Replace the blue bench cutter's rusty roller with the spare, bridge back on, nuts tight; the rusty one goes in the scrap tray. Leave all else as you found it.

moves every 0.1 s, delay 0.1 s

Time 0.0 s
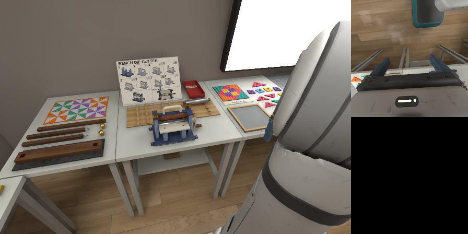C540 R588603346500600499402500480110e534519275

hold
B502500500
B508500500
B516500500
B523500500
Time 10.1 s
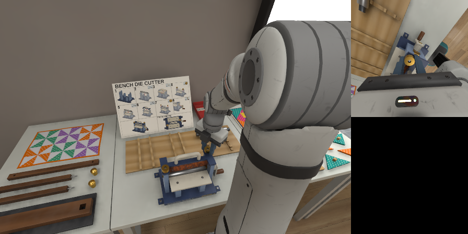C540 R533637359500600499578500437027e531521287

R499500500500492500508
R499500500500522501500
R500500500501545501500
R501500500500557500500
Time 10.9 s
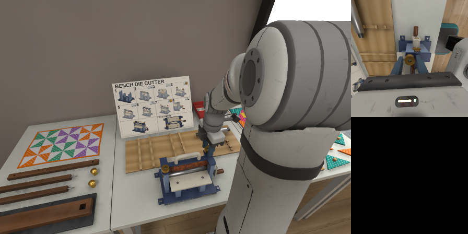C540 R533637359500600500509500400035e531520287

R500500500500562501500
R500500500500562501500
R500500500499562500500
R500500500499562500500
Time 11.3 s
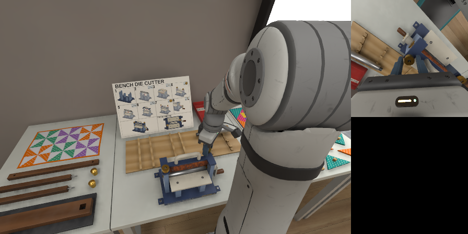C540 R533637359500600500436500423035e531520287

R500500500500562500500
R500500500500563500500
R500500500500563501500
R500500500500562501500
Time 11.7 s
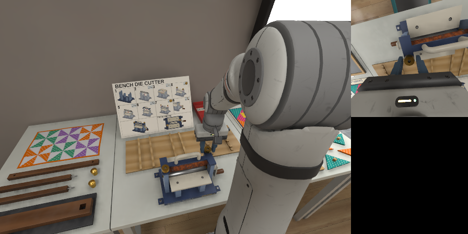C540 R533637360500600500400500503035e531520287

R500499500500562500500
R500499500500562500500
R500500500500562500500
R500500500500562500500
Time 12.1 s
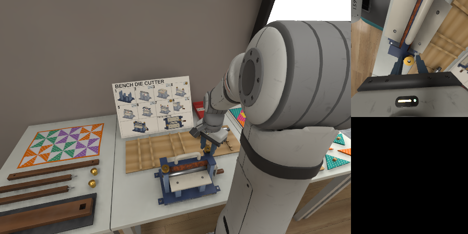C540 R533637359500600500449500586035e531520287

R500500500500563500500
R500500500500563501500
R500500500500562501500
R500500500500560500465
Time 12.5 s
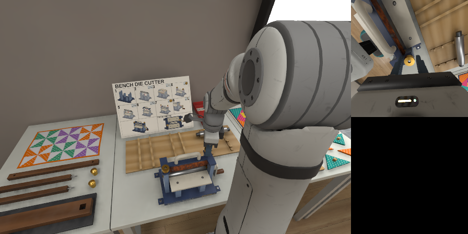C540 R533637359500600500526500597035e531520287

R500500500500552500500
R500500500500539500500
R500499499500509500500
R500499499500478500500
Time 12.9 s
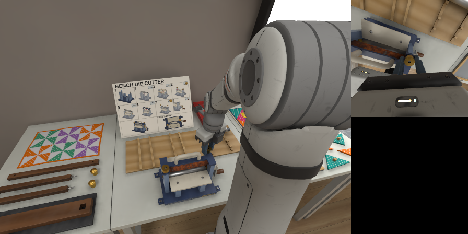C540 R533637360500600500584500554027e531520287

R500499499500455500500
R500499499500443500500
R500499500500438500500
R500499500500438500500
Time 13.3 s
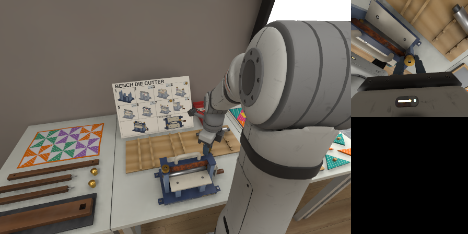C540 R533637359500600500546501589027e531520287

R501499500500438500500
R501499500501438500500
R501499501501437500500
R500499501501437500500
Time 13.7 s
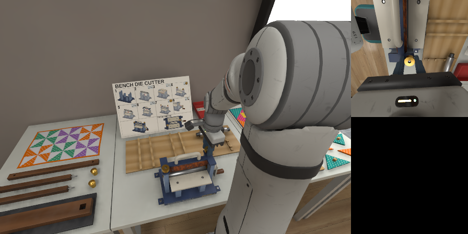C540 R533637359499600499449500586027e531520287

R500499501501438500500
R500499501501438500500
R500499501501438500500
R500499502501437500500
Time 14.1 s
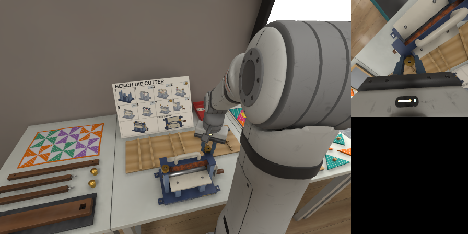C540 R533637359500600499401500513027e531520287

R499499502501437500500
R499499502501438500500
R499499502501438500500
R499499501501438500500
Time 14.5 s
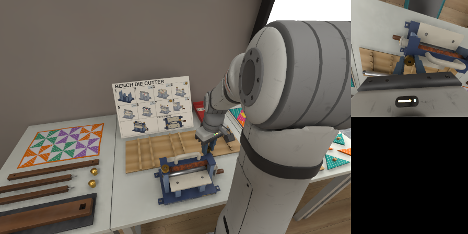C540 R533637359500600499428499431027e530521287

R498499501501438500500
R498499501501437500500
R498499501501437501500
R498499500500438501500
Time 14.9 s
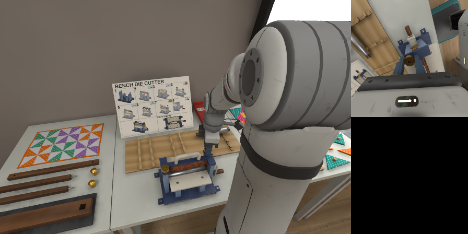C540 R533637359500600499498499400027e530520287

R498499500500438500500
R498499500500439500500
R498499500500447500500
R498499499500459500500
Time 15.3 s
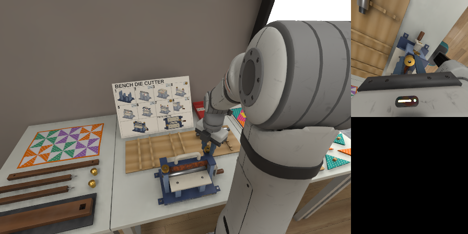C540 R533637360500600500583500444027e530521287

R499499499500476500500
hold
hold
hold
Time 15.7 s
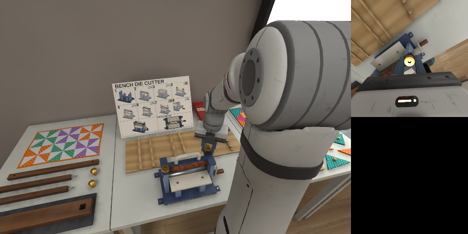C540 R533637360500600500596500470027e531520287

R499499499500516500510
R499499499500532501508
R499499499500548501500
R499499499500558500500
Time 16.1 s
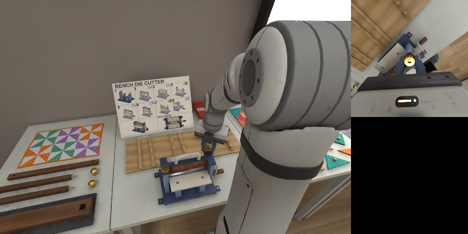C540 R533637359500600500587500451029e531520287

R500500500500562500500
R500500500500562500500
R500500500500562500500
R500500500500562501500
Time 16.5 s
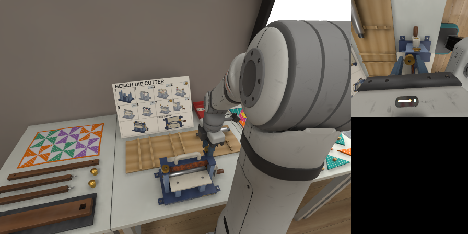C540 R533637359500600500520500402035e531520287

R500500500500562501500
R500500500499563500500
R500500500499562500500
R500500500500562500500
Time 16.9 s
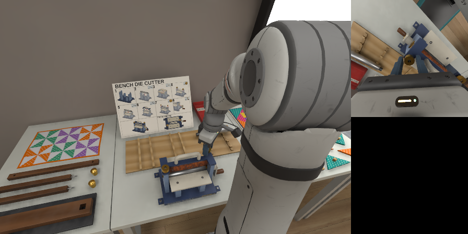C540 R533637359500600500436500423035e531520287

R500500500500562500500
R500499500500563501500
R500500500500563501500
R500500500500562500500
